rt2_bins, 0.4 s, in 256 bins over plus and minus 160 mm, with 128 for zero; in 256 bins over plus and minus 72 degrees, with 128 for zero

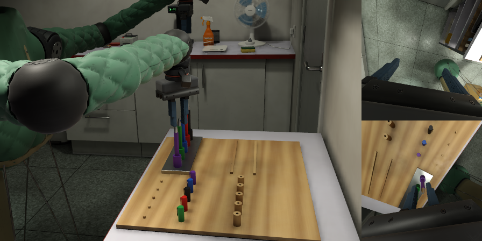R 633 -46 174, 0 0 -100, -77 -64 0, 23. L 537 693 319, 0 0 -100, 0 -100 0, 110. Base. Camera 842 -1094 555, -18 92 -34, 98 18 -4

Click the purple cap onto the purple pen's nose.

0 156 89 84 129 128 185 194 129 127 128 128 128 128 0 128 128 128
